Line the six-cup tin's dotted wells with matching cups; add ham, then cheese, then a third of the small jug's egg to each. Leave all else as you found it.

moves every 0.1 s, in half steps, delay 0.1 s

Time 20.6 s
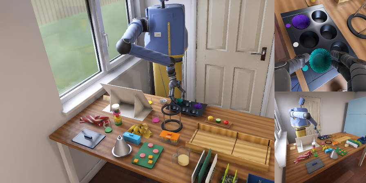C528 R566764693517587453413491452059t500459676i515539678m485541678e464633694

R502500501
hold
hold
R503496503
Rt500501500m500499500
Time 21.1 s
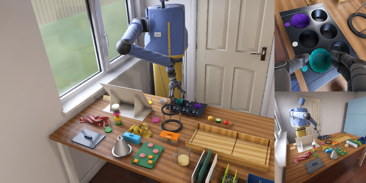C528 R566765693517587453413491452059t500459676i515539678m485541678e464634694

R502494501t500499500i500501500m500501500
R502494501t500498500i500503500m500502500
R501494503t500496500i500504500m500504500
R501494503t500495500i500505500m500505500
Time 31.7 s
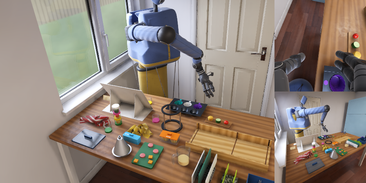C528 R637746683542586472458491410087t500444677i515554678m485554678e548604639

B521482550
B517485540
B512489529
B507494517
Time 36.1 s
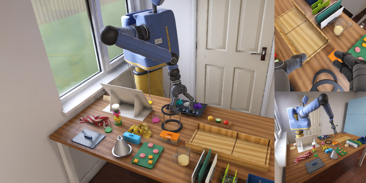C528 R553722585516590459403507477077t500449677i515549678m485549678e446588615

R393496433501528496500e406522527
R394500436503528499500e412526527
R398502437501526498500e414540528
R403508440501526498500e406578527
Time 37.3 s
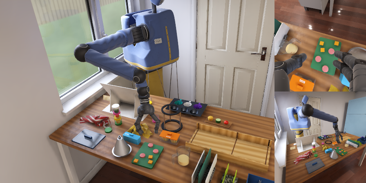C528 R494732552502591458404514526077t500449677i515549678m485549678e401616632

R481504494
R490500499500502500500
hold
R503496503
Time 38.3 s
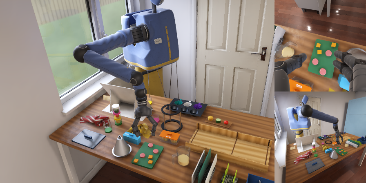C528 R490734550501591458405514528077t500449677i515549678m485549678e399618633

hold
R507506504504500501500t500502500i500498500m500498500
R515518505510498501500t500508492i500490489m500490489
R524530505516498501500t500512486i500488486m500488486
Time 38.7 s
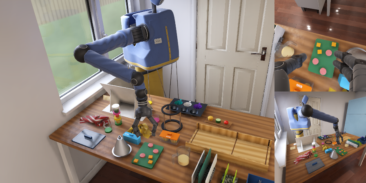C528 R492736551501592461405513528070t500452675i515545676m485545676e402617631

R530540505523496501500t500513483i500488484m500488484
R536552507529496501500t500509494i500500501m500500501
R537562508533496502500t500504501i500498502m500498502e580506452
R536568507530496503500t500496503i500498496m500498496
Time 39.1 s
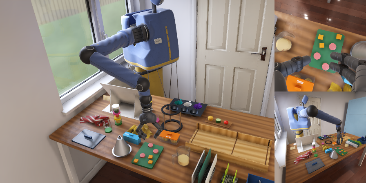C528 R498746552501598478404507528049t500465662i515537666m485537666e411618625

R531568508527496502500t500497498i500497493m500497493
R523562507523496501500t500501495i500498495m500499495
R513552504516498501500t500505496i500499500m500499500
R507540504t500501498i500500499m500500499
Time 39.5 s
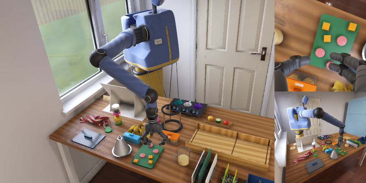C528 R504763553500600499403500526045t500466659i515533661m485533661e430624615

R503530505502500501500t500500501i500497498m500497498
R501520503t500499499i500500499m500500499
R501512503t500500499
Rt500500499
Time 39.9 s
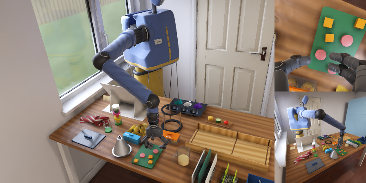C528 R504768553499600500403499526044t500465659i515532659m485532659e433627614

R501498503
hold
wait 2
R501500503
R501504503
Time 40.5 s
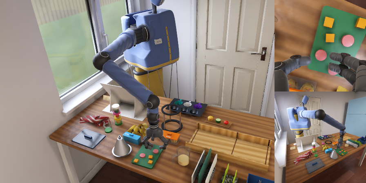C528 R504769553500600500403500526044t500465658i515533660m485533660e433627614

R501506503
R499504502
R499504502
R499504502
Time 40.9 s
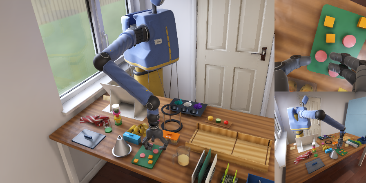C528 R504771553500600500403499526044t500465658i515533660m485533660e434628614

R501504503
R501504503
R501506503
R499508502
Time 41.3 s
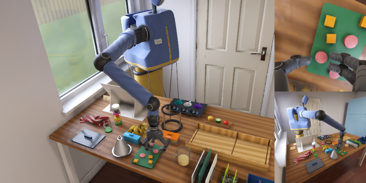C528 R504773553499600500403499526044t500465658i515533660m485533660e434629613

R499508504
R501508504
R501508503
R501506503
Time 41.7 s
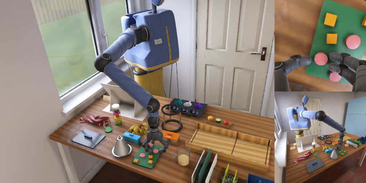C528 R504776553499600500403499526044t500465658i515533660m485533660e435631613

R501506503
R501508503
R501496503
Rm500500501
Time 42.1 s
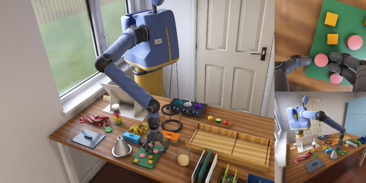C528 R504777553499600500403499526045t500465658i515533660m485533659e435631613

Rm500500501
hold
Ri500500501
hold
Rt500506500i500496500m500496500
Rt500513500i500488500m500488500
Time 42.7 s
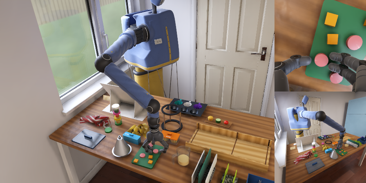C528 R504777553499600500403499526045t500466658i515533660m485533660e435631613

Rt500513500i500488500m500488500
Rt500510500i500488500m500488500
Rt500496500i500501500m500500499
Rt500497498i500500498m500500498
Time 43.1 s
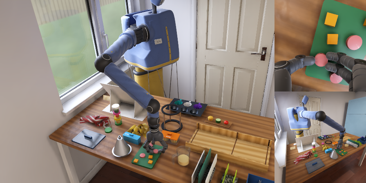C528 R504776553499600500403499526026t500475660i515523661m485523661e435631613

Ri500501498
Rt500502499i500497500m500498500
hold
Ri500498500
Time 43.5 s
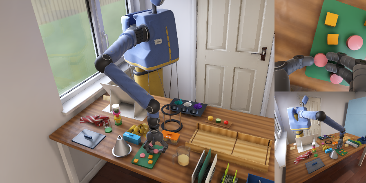C528 R504777553499600500403499526027t500473658i515523660m485523660e435631613

R501494503m500498500
R503486503
R507472504498500499500
R517454507494498498500
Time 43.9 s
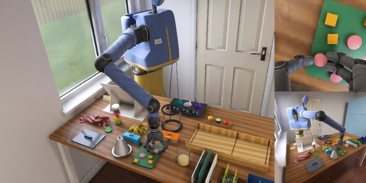C528 R505774553500600500403500526027t500473658i515523660m485523660e434630613

R528440511490498497500
R545426518485496495500
R560416521479496493500
R574410525475496492500e487468507
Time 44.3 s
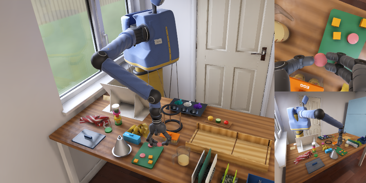C528 R515759556504599488403506523027t500473658i515523660m485523660e429624616

R587410529471494491500
R597412532469494490500
R600420535471494491500
R602436542478492491500e533480487
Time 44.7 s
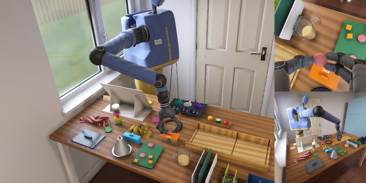C528 R535740561511594467403517516027t500473658i515523660m485523660e430618616

R607448548482492490500
R609462555488490492500
R608476563494490494500
R608486569497490495500e577496476
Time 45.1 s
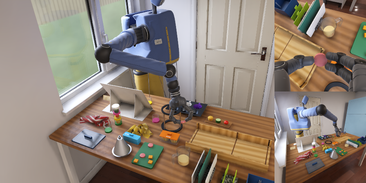C528 R556732571518589459403523508027t500473658i515523660m485523660e438615612

R606494577501488496500e578496478
R598496587504488495500e579500481
R589498597504488495500e574502485
R578496604503488497500
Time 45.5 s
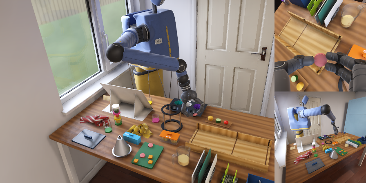C528 R579732588524589461404526501027t500473658i515523660m485523660e457613607

R566498611503488497500
R555498618505490497500
R545504623506490500500e569502494
R541512624508488502500
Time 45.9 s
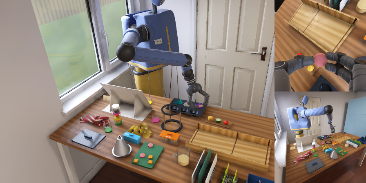C528 R593732613529589466404528494027t500473658i515523660m485523660e473614605

R535522622511490505500
R527536620515492511500
R522546618517492518500
R515558614521492521500e600532508
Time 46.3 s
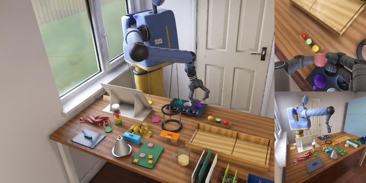C528 R600740643524595478403522489027t500473658i515523660m485523660e499617605

R511566606522492524500e595540511
R507572599522494524500e586552512
R507570586519494521500e571556514
R504566568516496517500e555556513
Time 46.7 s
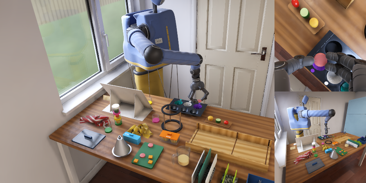C528 R602754662510599492401508486027t500473658i515523660m485523660e515624607

R503560551512498514500e541550511
R502550534508498509500
R502538521503498503500
R501524509
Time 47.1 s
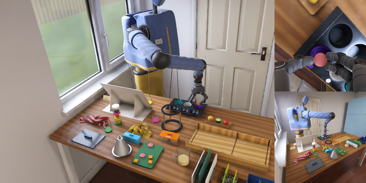C528 R602768672501600500401501485027t500473658i515523660m485523660e527636611

R499514504
R499504502500500500500
R501500503
hold
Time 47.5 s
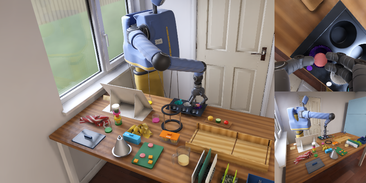C528 R602770672501600500401501484027t500473658i515523660m485523660e527638611

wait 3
R499498502
hold
R499498502
hold
hold
Rt500501500m500498499
R501496503m500499500
R501494503t500499500i500501500m500501500
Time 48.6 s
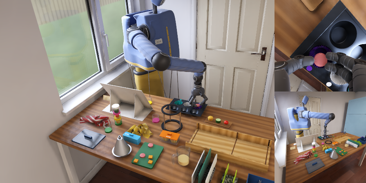C528 R602770672501600500401501485027t500473659i515523660m485523660e527638611

R499494502t500498500i500503500m500503500
R499494502t500496500i500504500m500504500
R501492503t500495500i500505500m500505500
R499484502t500494500i500508500m500508500
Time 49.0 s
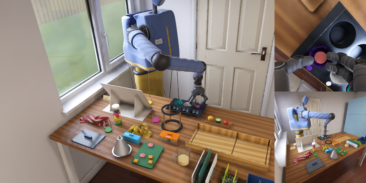C528 R602769672501600500401501485032t500471659i515525660m485525660e527637611

R496472499499502497500t500496500
R489456488495504494500
R482442478492506491500
R474424469489508488500
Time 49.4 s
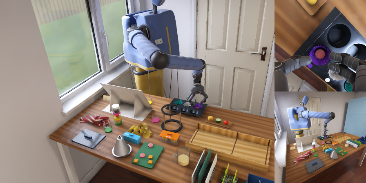C528 R600762670504600498401503487045t500465659i515533660m485533660e521631609

R467410458488510484500e422434482
R460400448483514480500e400426483
R452398439482516478500e387432488
R445406435482518478500e377442493
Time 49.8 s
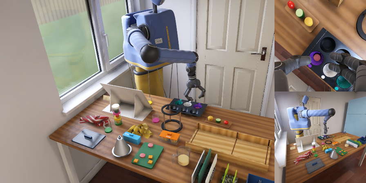C528 R594745660515598488401514493045t500465659i515533660m485533660e507619606

R442412430483520480500
R432436428486522485500
R425450424488522490500
R418468422492524493500e368494513
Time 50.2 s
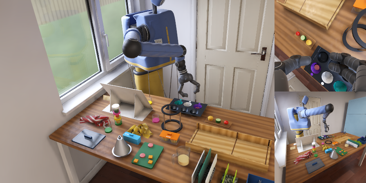C528 R581726644527592473405529505045t500465659i515533660m485533660e480608605

R410480419495526496500e364498520
R405490416496528499500e368506526
R402498417498528499500e368518532
R404498413498528499500e373518538
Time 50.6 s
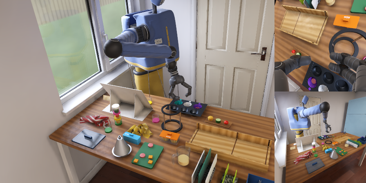C528 R558722623523590464409533525045t500465659i515533660m485533660e443608611

R404496413498528499500e377518543
R406496412498528499500e389518545
R409498411498528499500e402520545
R409496409499528497500e403522549
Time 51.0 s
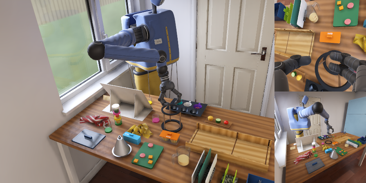C528 R538722605517590460415534541045t500465659i515533660m485533660e424611619

R410496407499528497500e414520548
R412500407499526497500e430518543
R415508410501526498500
R419520412506526500500
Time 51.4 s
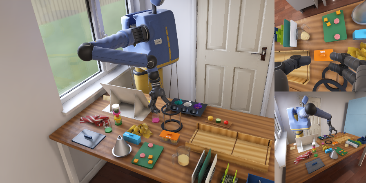C528 R515722582510590457428536559045t500465659i515533660m485533660e404615630

R424534415513524500500
R429550419519522500500e492514504
R431566426525520500500e511510491
R436578430529520501500
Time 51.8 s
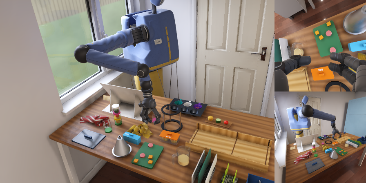C528 R498733563503595468440527575045t500465659i515533660m485533660e402618631

R443586436531518501500
R452586445529514501500
R459582456523512499500
R470574468517510499500
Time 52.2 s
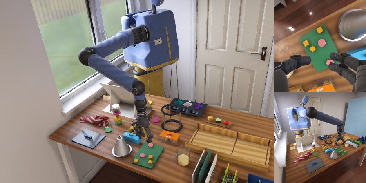C528 R486753550501600491450508586045t500465659i515533660m485533660e413624624

R479564479512508502500e548528473
R488550490506504502500e540522479
R497534497
R499522502
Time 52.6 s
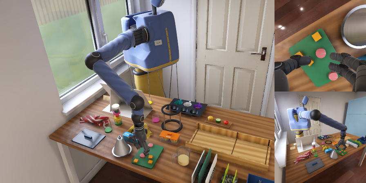C528 R481766545500600500455500589045t500465659i515533660m485533660e420628620

R501516504
R501504503
hold
hold
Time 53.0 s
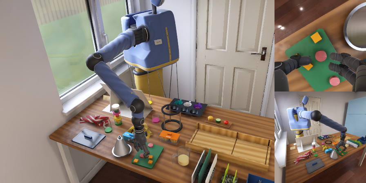C528 R481770545500600500454500589045t500465659i515533660m485533660e421630619

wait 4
R501494504
hold
hold
hold
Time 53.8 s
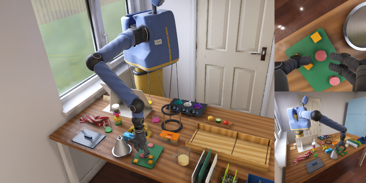C528 R481769546500600499454501589045t500465659i515533660m485533660e420630620

R499502502e513502493
R499512502e514506494
R501522503e518514491
R501528503
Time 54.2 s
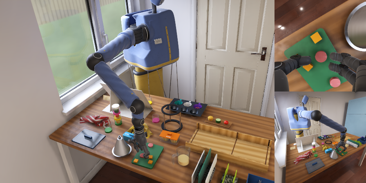C528 R481773545500600500454500589045t500465659i515533660m485533660e422630619

R501520503
R499514504
R499506502
R501498503
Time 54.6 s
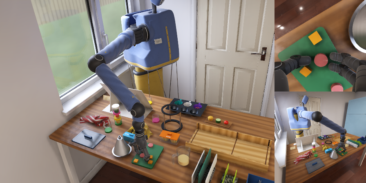C528 R481777545500600500454500589045t500465659i515533660m485533660e423632618

hold
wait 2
Rt500502500i500496500m500496500
R501498503t500510500i500488500m500488500
hold
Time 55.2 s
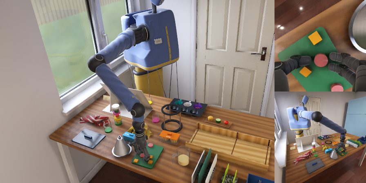C528 R481777545500600500454500589038t500468659i515529660m485529660e423632618

Rt500512500i500488500m500488500
Rt500502500i500489500
Rt500498498i500500499m500500499
Rt500498498
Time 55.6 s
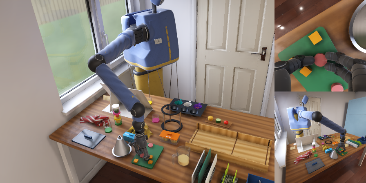C528 R481776545500600499454501589026t500472659i515520661m485521661e423632618

Ri500503499
Rt500503500i500499500m500498500
hold
hold
R501486504i500498500
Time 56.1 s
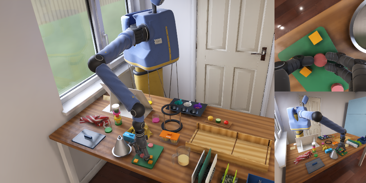C528 R481777545500600499454501589027t500473659i515522660m485522660e423632618

R503472505498500499500
R507452513494500498500
R512438523492498500500
R521420532487498500500
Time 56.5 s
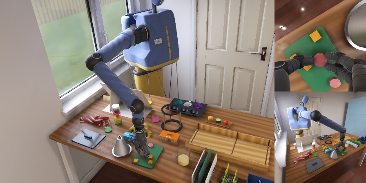C528 R482770547501600497454503589027t500473659i515522660m485522660e419630620

R527408542484498499500e451466529
R534398553477496499500e442468536
R540392559473494498500e441470540
R544396566473494498500
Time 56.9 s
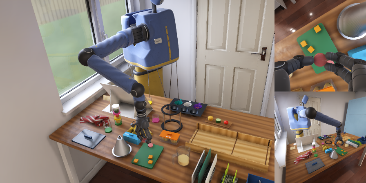C528 R489749556502598481452517586026t500473659i515522660m485522660e407622627

R548400567473494498500
R553414573475494499500
R558428581480492498500
R563444587486492498500e503486499
